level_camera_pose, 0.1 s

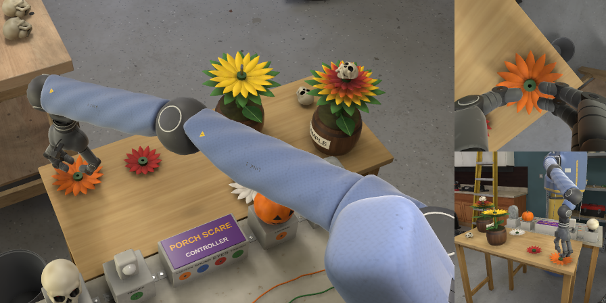R -400 1454 1181, 0 100 -1, -93 0 35, 26, tips 0 -25 159, 15 23 160, -15 23 160. Base. Camera 1499, 2 76 65, 100 -2 0
R400863545500600499407500535026t500500500i500500500m500500500 B500500500

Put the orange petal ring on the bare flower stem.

R399863546499600500407499535026i500499499
